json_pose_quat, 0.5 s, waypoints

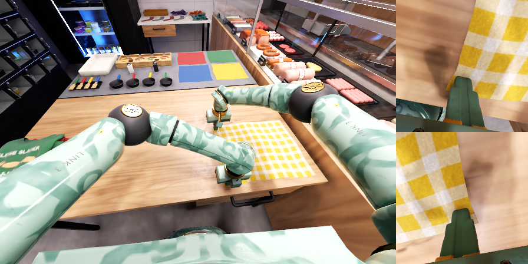R 594 -133 814, 7 1 -100, -5 100 1, 0. L 309 -137 814, -1 0 -100, 7 -100 0, 0. Base. Head -4 52. Camera 147 -6 1352, 62 -4 -78, -7 -100 0
{"right": {"position": [0.594, -0.133, 0.814], "rotation": [0.033, -0.027, 0.999, 0.005], "gripper": 0.000}, "left": {"position": [0.309, -0.137, 0.814], "rotation": [0.002, 0.999, 0.034, -0.007], "gripper": 0.000}, "base": [0.000, 0.000, 0.000], "head": [-0.071, 0.901]}

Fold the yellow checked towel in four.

{"right": {"position": [0.592, -0.091, 0.813], "rotation": [0.053, -0.026, 0.998, 0.031]}, "left": {"position": [0.307, -0.095, 0.811], "rotation": [0.002, 0.999, 0.033, -0.007]}}
